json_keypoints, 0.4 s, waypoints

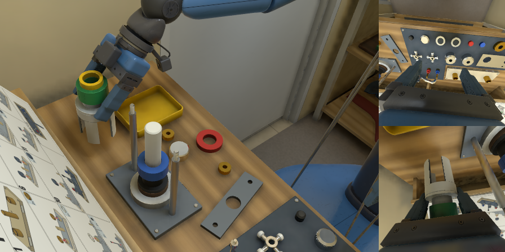R 728 -264 136, 70 7 -71, -10 100 0, 69. L 467 221 184, 28 0 -96, 0 100 0, 94. Base. Camera 916 297 703, -41 -54 -73, -84 54 6
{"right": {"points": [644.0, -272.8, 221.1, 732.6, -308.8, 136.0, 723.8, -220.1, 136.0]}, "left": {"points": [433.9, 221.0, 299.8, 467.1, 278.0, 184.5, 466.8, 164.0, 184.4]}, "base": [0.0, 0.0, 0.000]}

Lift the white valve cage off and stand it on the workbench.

{"right": {"points": [644.4, -272.2, 172.1, 732.4, -302.7, 87.1, 724.7, -225.2, 86.9]}, "left": {"points": [433.9, 221.2, 299.8, 467.1, 278.2, 184.4, 466.8, 164.2, 184.4]}, "base": [-0.1, 0.0, 0.000]}
